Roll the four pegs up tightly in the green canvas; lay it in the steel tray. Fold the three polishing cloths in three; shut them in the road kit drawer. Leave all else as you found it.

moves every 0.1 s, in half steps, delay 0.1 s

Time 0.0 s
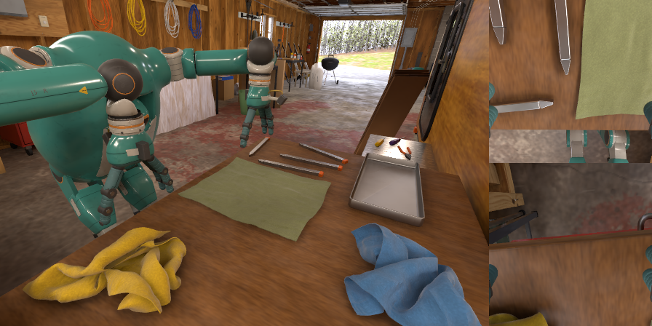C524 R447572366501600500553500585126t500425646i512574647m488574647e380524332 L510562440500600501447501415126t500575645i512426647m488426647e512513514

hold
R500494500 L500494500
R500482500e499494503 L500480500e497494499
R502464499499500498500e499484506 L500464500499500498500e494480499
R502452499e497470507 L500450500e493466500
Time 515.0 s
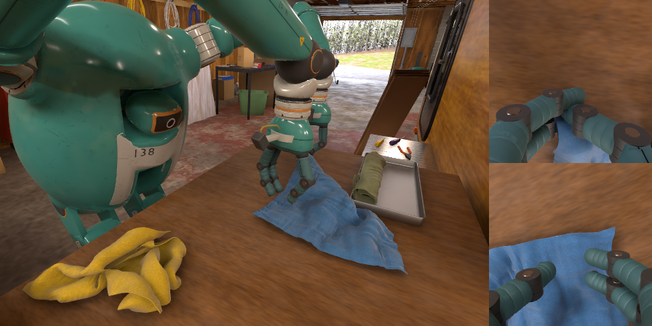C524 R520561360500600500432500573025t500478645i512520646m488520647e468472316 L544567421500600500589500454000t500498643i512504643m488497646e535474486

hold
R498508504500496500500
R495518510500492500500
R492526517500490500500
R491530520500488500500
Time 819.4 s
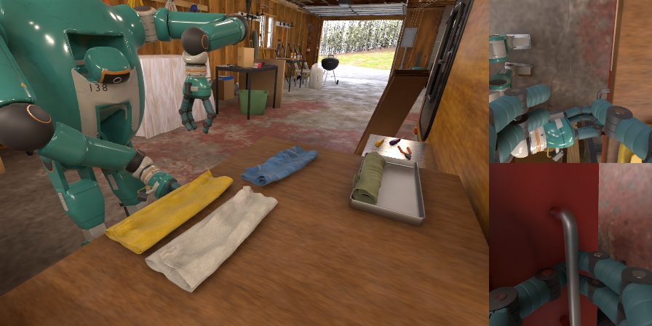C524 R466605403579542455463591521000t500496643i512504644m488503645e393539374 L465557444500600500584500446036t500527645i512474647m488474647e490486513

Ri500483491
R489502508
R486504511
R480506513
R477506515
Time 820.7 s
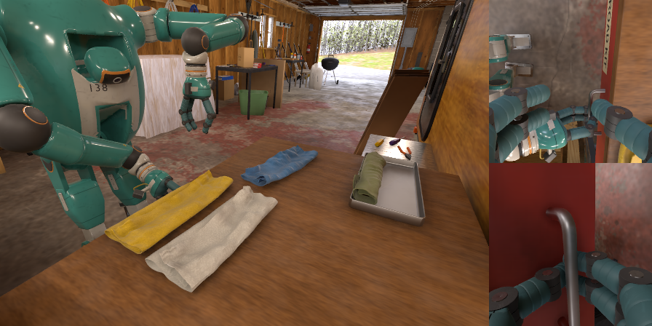C524 R462606406577546456460589523000t500495643i512502644m488501644e391540373 L465557444500600500584500446036t500527645i512474647m488474647e490486513

R477502515503500508500
R477502515504498509500
R478502514505498506500
hold
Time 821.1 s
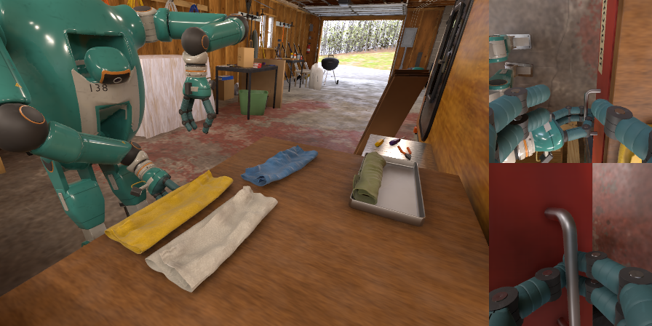C524 R459606407574552458455586525000t500496643i512502644m488501644e391539372 L465557444500600500584500446036t500527645i512474647m488474647e490486513

hold
hold
R477502515504500505500
R467502520504500509500
R458502527506498511500
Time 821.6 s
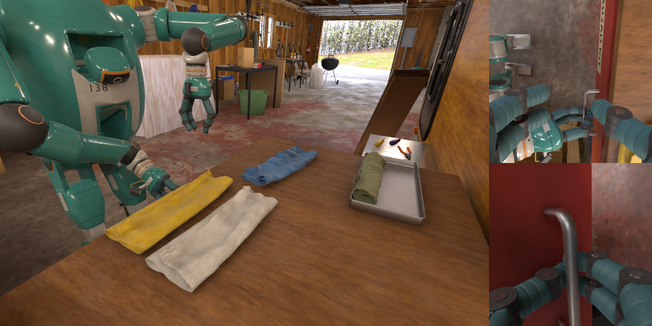C524 R458606408574553458454585526000t500496643i512502644m488501644e391539372 L465557444500600500584500446036t500527645i512474647m488474647e490486513

R452502529507498512500
R447502533508500514500
R445502534508500514500
R444500532507500512500e493506500
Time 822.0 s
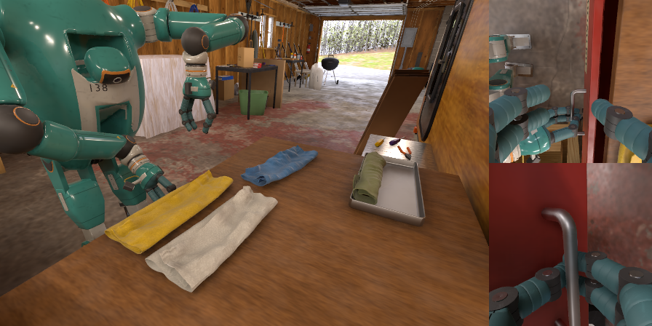C524 R451606412569560460448580530000t500496643i512502644m488501644e389540371 L465557444500600500584500446036t500527645i512474647m488474647e490486513

R445500534507498512500e494506502
R447500533506498511500e492510503
R449500532506500508500
R447500533506500508500
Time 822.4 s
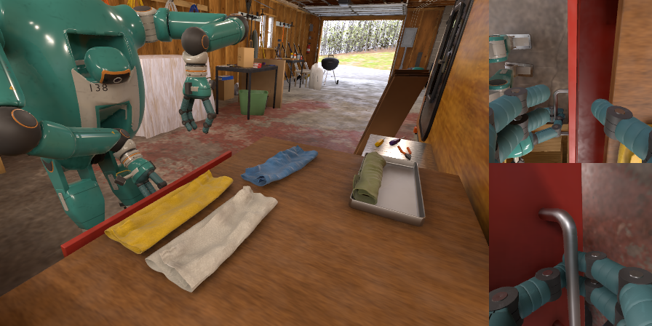C524 R442606417564567463442574533000t500496643i512502644m488501644e388541371 L465557444500600500584500446036t500527645i512474647m488474647e490486513

R447500533506498508500t500523485i500486492m500484491
R447500533504498509500
R449498532504500509500i500485491
R449498532505500506500t500524485
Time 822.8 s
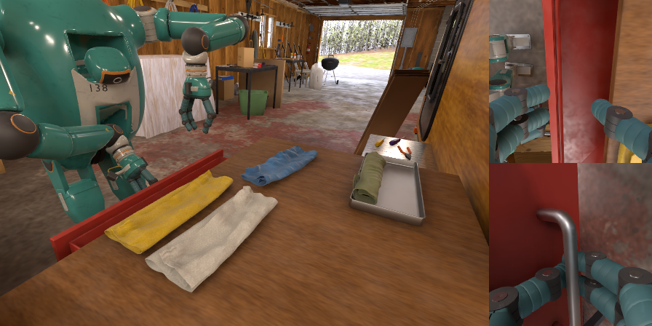C524 R435607421562571465439571535000t500496643i512501644m488501644e386543372 L465557444500600500584500446036t500527645i512474647m488474647e490486513

R452500529505498506500
R458498527
R461498525504500505500
R469498521504500505500
